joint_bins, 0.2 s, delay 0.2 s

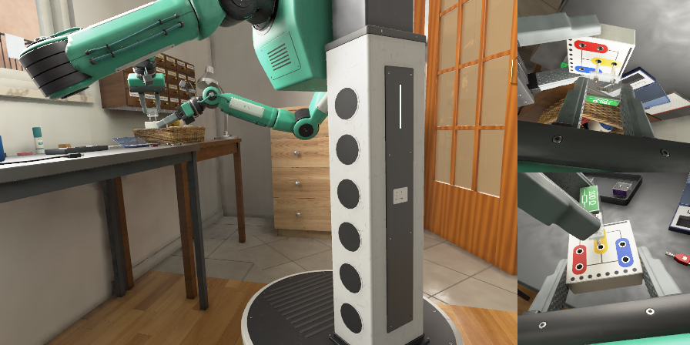R joints 42 -12 -61 83 -141 46 -8, 546 348 844, 23 87 -43, 97 -26 0, 69. L joints 10 64 -1 128 62 -81 21, 546 377 899, 52 -14 -84, 26 97 0, 35. Torso joints 549. Camera -562 540 806, 88 -46 -15, -47 -88 -5

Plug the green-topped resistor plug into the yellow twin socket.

128 128 128 128 128 128 128 138 127 127 127 127 127 129 127 58 128
